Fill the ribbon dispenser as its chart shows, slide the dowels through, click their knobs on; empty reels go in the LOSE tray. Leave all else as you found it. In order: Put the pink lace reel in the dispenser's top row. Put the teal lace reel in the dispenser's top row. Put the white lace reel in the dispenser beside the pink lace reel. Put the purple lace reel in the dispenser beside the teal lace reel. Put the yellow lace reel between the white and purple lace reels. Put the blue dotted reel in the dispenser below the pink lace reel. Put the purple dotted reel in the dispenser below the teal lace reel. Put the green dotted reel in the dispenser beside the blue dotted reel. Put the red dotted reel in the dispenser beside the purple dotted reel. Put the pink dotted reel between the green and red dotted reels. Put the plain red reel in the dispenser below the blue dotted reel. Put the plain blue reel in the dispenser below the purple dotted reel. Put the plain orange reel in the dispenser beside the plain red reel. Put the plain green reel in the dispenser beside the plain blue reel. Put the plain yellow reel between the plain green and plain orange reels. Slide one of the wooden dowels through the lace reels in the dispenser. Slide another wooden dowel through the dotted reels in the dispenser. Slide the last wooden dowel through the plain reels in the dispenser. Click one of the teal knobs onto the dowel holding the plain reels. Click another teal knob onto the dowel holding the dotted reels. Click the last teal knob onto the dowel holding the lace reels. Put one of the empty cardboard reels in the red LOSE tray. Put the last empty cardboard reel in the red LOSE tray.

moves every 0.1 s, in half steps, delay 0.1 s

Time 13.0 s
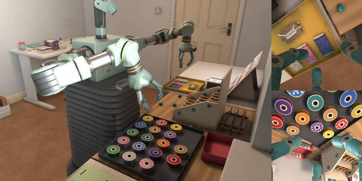C523 R513595449539591513532473591060t500462647i533519647m467519647e427560416 L581599603500600500445500417052t500553647i521488647m479488647e549564661

hold
L496498498
L496498493498500501500
L494498490497500502500
L491500485492502503500
L488500481490502504500
L487500475489502505500
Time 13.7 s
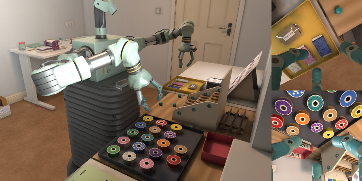C523 R513595449539591513532473591060t500462647i533519647m467519647e427560416 L581599602499600498444497417052t500553647i521488647m479488647e550564661

L486500469487500506500
L481502462485500507500e506498491
L477502455482500509500e504496495
L471500450479498511500
L467498443476498515500
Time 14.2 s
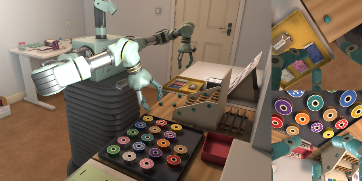C523 R513595449539591513532473591060t500462647i533519647m467519647e427560416 L578600594494599488444487418052t500553647i521488647m479488647e550564661

L464494438473496517500
L458490432470494521500
L453486428468492524500
Re503504501 L447480422466488528500e507500493
L445472419464486534500e506496491
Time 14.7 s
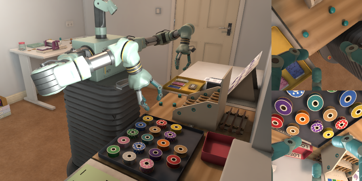C523 R513595449539591513532473591060t500462647i533519647m467519647e427560416 L570599581482593469451464421052t500553647i521488647m479488647e551565660

L440462415463482539500
L439454413462480545500
L436446412462476549500
L439434413462474556500
L443424415465470564500
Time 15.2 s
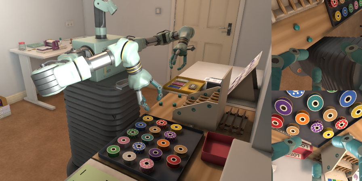C523 R513595449539591513532473591060t500462647i533519647m467519647e427560416 L559592565466578447472438427052t500553647i521488647m479488647e552565658

L449414418466468570500e506504491
L456406421468466578500e506502491
L468398426472464583500e506500491
L481394432476462590500
L496394437479462595500
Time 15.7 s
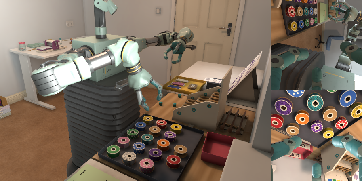C523 R513595449539591513532473591060t500462647i533519647m467519647e427560416 L549572546451538421528421445052t500553647i521488647m479488647e554566657

L514396442483462602500
L528404447486462607500
L546414453491462611500
L559428459495462614500
L572446465499464616500
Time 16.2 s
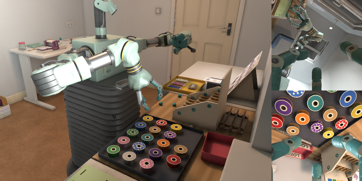C523 R513595449539591513532473591060t500462647i533519647m467519647e427560416 L552554535460500408580452464052t500553647i521488647m479488647e555568655

L582466468503466618500
L590486470504464617500
L598506472507462613500
L595522474509464614500
L582534477510468616500
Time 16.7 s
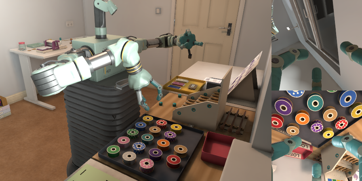C523 R513595449539591513532473591060t500462647i533519647m467519647e427560416 L572547527497482402593535490052t500553647i521488647m479488647e557569653

Re503500501 L566544481512472618500e513506480
L549558484512476618500e513510480
L534570486514478614500e514510482
L514574489514480614500e513508483
L497574492515484611500e512508478
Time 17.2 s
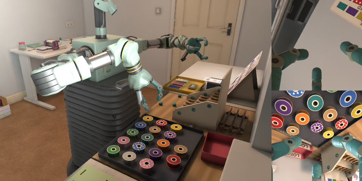C523 R513595449539591513532473591060t500462647i533519647m467519647e427560416 L585558524524498403540591508052t500553647i521488647m479488647e559570650

L480572494513486609500
L467570497515486604500
L458570500516486598500
L453566503519486592500e511506484
L448564507521486583500e511510484
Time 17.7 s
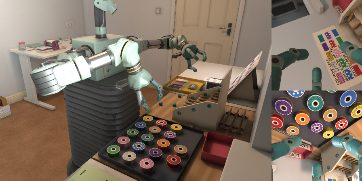C523 R513595449539591513532473591060t500462647i533519647m467519647e427559416 L581574523525526407468593518052t500553647i521488647m479488647e561571647

R498496501 L444560509522488578500e511512484
L442554512523488571500e509506485
L443548514523488563500e509504485
L444542516521490557500e508504486
L447538517522492550500e508504486
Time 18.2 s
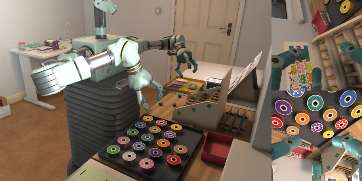C523 R513595449539591513532473591060t500462647i533519647m467519647e427559416 L570586525513550414426562524052t500553647i521488647m479488647e562572644

L452534518520492544500e506504487
L458528516518492536500e505502490
L463522516514494531500e504504491
L466516514513496525500
L472512512513496520500
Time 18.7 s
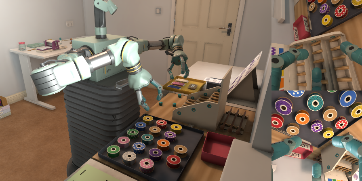C523 R513595449539591513532473591060t500462647i533519647m467519647e427559416 L561593528502562421410536526052t500553647i521488647m479488647e563573643

L480508510509498515500
L487504506
hold
hold
hold
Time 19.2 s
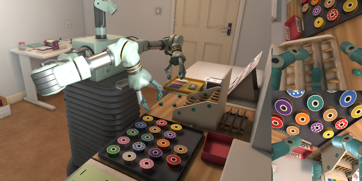C523 R513595449539591513532473591060t500462647i533519647m467519647e427559416 L558595530497566425407527527052t500553647i521488647m479488647e564573642

L498498501
hold
hold
L499500503
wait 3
R488510500498504504500i499499500m501499500
R478524499499510510500t500505499i493496498m507496498
R457552496497522518500t500501500i499500500m501500500
